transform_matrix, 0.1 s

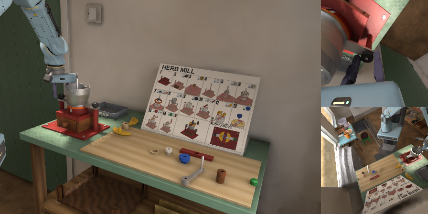R 315 486 122, 0 0 -100, -100 0 0, 33. Base. Camera 410 -625 429, 29 91 -30, 96 -28 7
matrix: -0.001 -1.000 0.004 0.315 -1.000 0.001 -0.002 0.486 0.002 -0.004 -1.000 0.122; gripper: 0.033
base: 0.000 0.000 0.000

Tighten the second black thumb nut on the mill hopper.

matrix: 0.476 -0.879 -0.001 0.317 -0.879 -0.476 -0.007 0.478 0.006 0.004 -1.000 0.123
